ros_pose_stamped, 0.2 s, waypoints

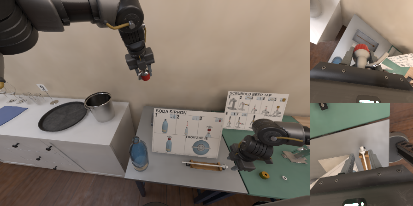R 294 -456 87, 6 -5 -100, -97 23 -7, 42. L 621 -30 475, 35 -19 -92, 8 -97 23, 43. Base. Camera 135 -12 699, 76 -10 -64, -14 -99 0
right_pose: {position: {x: 0.2944, y: -0.4560, z: 0.0866}, orientation: {x: -0.617, y: 0.786, z: -0.037, w: 0.007}}
right_gripper: {position: 0.0424}
left_pose: {position: {x: 0.6215, y: -0.0301, z: 0.4747}, orientation: {x: 0.978, y: 0.060, z: 0.171, w: 0.107}}
left_gripper: {position: 0.0432}
base: {forward: 0.0000, left: 0.0000, turn_left: 0.000}

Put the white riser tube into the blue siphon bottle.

right_pose: {position: {x: 0.2944, y: -0.4572, z: 0.0784}, orientation: {x: -0.618, y: 0.786, z: -0.037, w: 0.007}}
left_pose: {position: {x: 0.6212, y: -0.0302, z: 0.4751}, orientation: {x: 0.978, y: 0.060, z: 0.171, w: 0.107}}
left_gripper: {position: 0.0333}
